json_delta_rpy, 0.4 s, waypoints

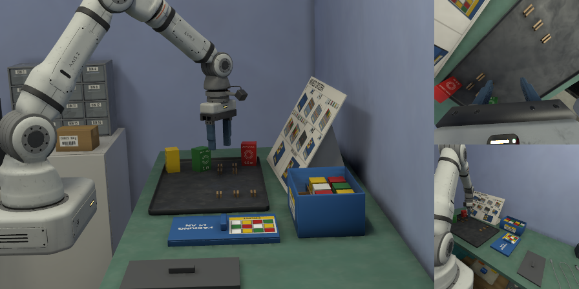R 496 335 113, -1 -2 -100, -57 -82 2, 60. Base. Camera 572 -1500 520, -4 98 -22, 100 4 -4

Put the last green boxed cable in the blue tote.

{"arm": {"position": {"x": -61.4, "y": 125.4, "z": -9.8}, "rotation": {"roll": 1.7, "pitch": -0.4, "yaw": -10.7}}, "base": {"forward": 0.1, "left": 0.1, "turn_left": 0.0}}
